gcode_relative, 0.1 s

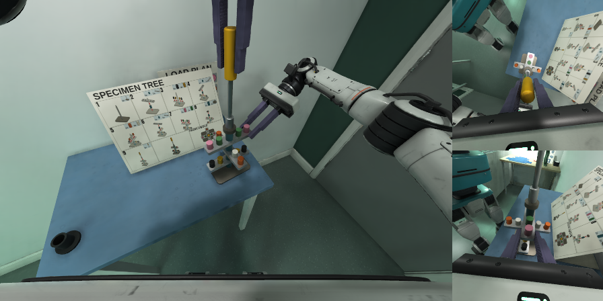R 530 -75 957, -43 69 -57, 85 53 0, 36. L 490 -11 1184, 0 0 -100, 59 81 0, 33. Base. Head 0 50. Camera 147 0 1306, 65 0 -76, 0 -100 0

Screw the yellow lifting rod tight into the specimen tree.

T1 G91 G1 X0.0 Y0.0 Z0.0 A0.0 B0.0 C0.0 S26.6
T2 G91 G1 X0.0 Y0.0 Z0.0 A0.0 B0.0 C0.9 S39.2
